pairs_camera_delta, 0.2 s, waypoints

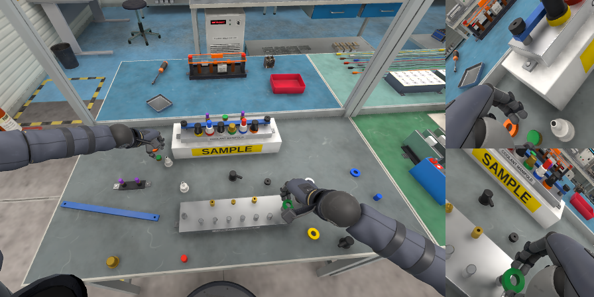R 208 171 642, 1 63 78, -23 -76 61, 27, tips 15 23 124, 24 66 125, 6 65 125, -10 41 57, -22 42 51. L -261 10 816, 0 63 78, -27 75 -60, 33, tips 15 -23 124, 23 -71 126, 6 -71 125, -10 -40 66, -21 -39 60. Base. Camera 694, 0 -63 -78

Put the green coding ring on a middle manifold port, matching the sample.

R: position x=-50 y=+2 z=-14 rotation rx=+0.0 ry=-3.2 rz=-3.2 grip=-14 thumb thumb_x=+1 thumb_y=+17 thumb_z=-4 index index_x=-1 index_y=-8 index_z=-3 middle middle_x=+0 middle_y=-7 middle_z=-2 ring ring_x=-1 ring_y=+1 ring_z=-1 little little_x=+1 little_y=-1 little_z=+1 | L: position x=+0 y=-1 z=+0 rotation rx=-0.3 ry=-0.1 rz=+0.0 grip=+1 thumb thumb_x=+0 thumb_y=+0 thumb_z=+0 index index_x=+0 index_y=+0 index_z=+0 middle middle_x=+0 middle_y=+0 middle_z=+0 ring ring_x=+0 ring_y=+0 ring_z=+0 little little_x=+0 little_y=+0 little_z=-1 | base forward=+0 left=+0 turn_left=+0.0
